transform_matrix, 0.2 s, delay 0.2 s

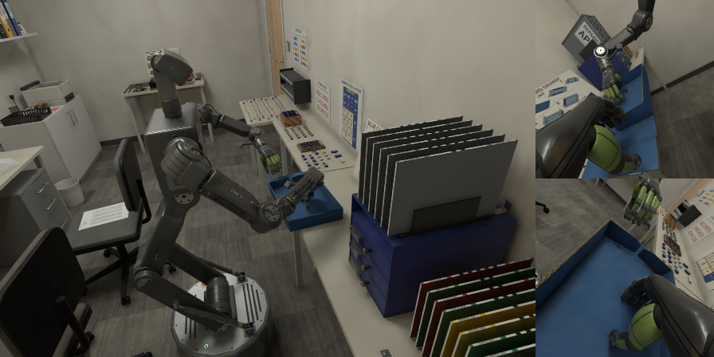R 478 9 17, 1 1 -100, 2 100 1, 51, tips 15 14 124, 21 80 125, 4 80 125, -13 80 121, -27 82 110. L 374 269 63, 11 -36 -93, -28 88 -38, 59, tips 15 -10 125, 21 -84 125, 4 -84 125, -12 -85 122, -27 -86 109. Base. Camera 180 -1101 834, 11 86 -50, 98 -19 -10
right matrix: -1.000 0.021 0.010 0.478 0.021 1.000 0.007 0.009 -0.009 0.007 -1.000 0.017; gripper: 0.051; thumb: 0.015 0.014 0.124; index: 0.021 0.080 0.125; middle: 0.004 0.080 0.125; ring: -0.013 0.080 0.121; little: -0.027 0.082 0.110
left matrix: -0.953 -0.285 0.106 0.374 -0.304 0.881 -0.363 0.269 0.010 -0.378 -0.926 0.063; gripper: 0.059; thumb: 0.015 -0.010 0.125; index: 0.021 -0.084 0.125; middle: 0.004 -0.084 0.125; ring: -0.012 -0.085 0.122; little: -0.027 -0.086 0.109
base: 0.000 0.000 0.000

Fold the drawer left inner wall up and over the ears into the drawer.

right matrix: -1.000 0.024 -0.002 0.475 0.024 1.000 0.008 0.005 0.002 0.008 -1.000 0.003; gripper: 0.053; thumb: 0.017 0.012 0.125; index: 0.021 0.080 0.126; middle: 0.003 0.080 0.126
left matrix: -0.986 -0.130 0.101 0.369 -0.164 0.801 -0.575 0.283 -0.006 -0.584 -0.812 0.022; little: -0.027 -0.087 0.109
